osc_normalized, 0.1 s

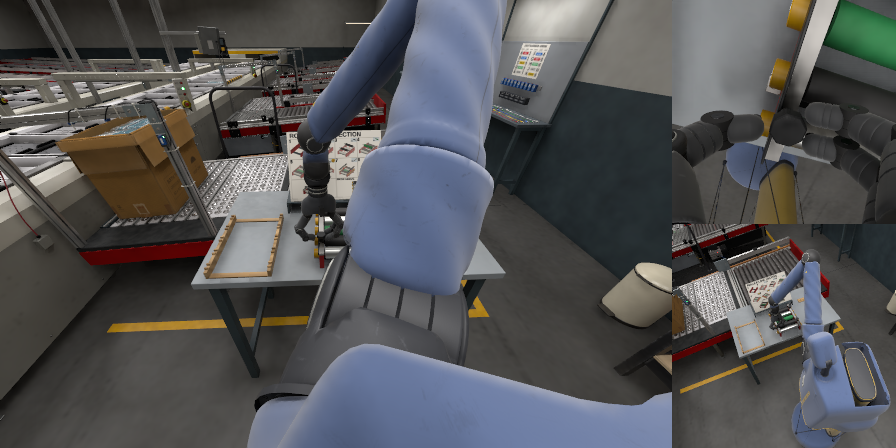R 312 -708 97, -1 1 -100, -84 -54 0, 33, tips 0 -29 158, 15 27 160, -15 28 160. Base. Head -74 37. Camera 76 -93 652, 22 -77 -60, -96 -28 0

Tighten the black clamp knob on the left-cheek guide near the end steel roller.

[-0.001, 0.000, -0.003, 0.002, -0.004, 0.281, 0.56, 0.000, 0.000, 0.000, 0.000, 0.000, 0.000, 0.000, 0.000, 0.000, 0.000, 0.000, 0.000, 0.000, 0.000]
